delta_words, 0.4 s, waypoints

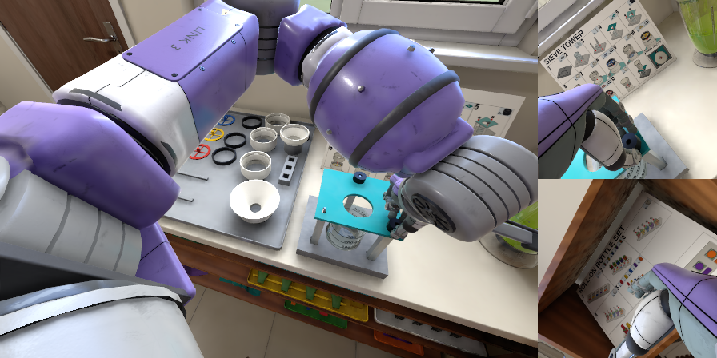R 331 405 -213, 61 0 79, 79 0 -61, 96, tips 15 -12 123, 21 106 124, 4 106 125, -13 107 122. L 232 332 207, 1 100 0, -45 0 -89, 21, tips 15 -27 125, 24 -62 126, 6 -64 125, -10 -41 66. Base. Head 50 46. Camera 499, 0 72 69, 100 0 0

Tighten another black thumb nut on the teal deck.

R away 1 tipaway 0t500500500i500500500m500500500r500500500 L cw 37 close 17t501489498i498502499m500504499r500500495 B500500500
